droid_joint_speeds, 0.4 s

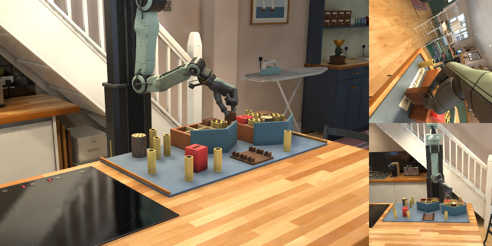R joints -7 -14 128 27 -77 -78, 466 133 1039, 49 -11 -87, 21 98 0, 5, tips 19 39 149, 21 73 150, 8 53 80, -13 50 71. Torso joints 831. Base. Camera 1712 -1405 1494, -69 68 -25, 71 71 0

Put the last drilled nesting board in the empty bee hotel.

[-0.18, -0.05, 0.07, -0.32, 0.16, 0.41, 1.00, 0.000, 0.000, 0.000, 0.000, 0.000, 0.000, 0.000, 0.000, 0.000, 0.000, 0.000, 0.000, 0.000, 0.000, 0.000, 0.000]
